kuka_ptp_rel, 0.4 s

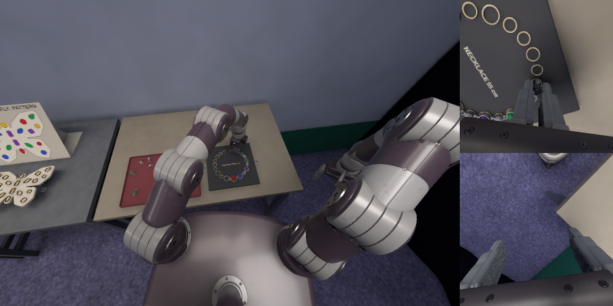R joints 37 16 29 108 0 26 -13, 326 -391 137, 0 1 -100, 43 91 0, 94. L joints -21 59 16 60 0 45 -88, 538 2 46, -1 1 -100, 94 -34 -1, 13. Torso joints 748. Base. Camera 13 3 791, 55 4 -83, 7 -100 0

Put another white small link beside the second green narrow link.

L: PTP_REL {A1 -0.10, A2 1.28, A3 0.05, A4 -0.76, A5 0.00, A6 -0.57, A7 0.11}
L: GRIP(9.2)
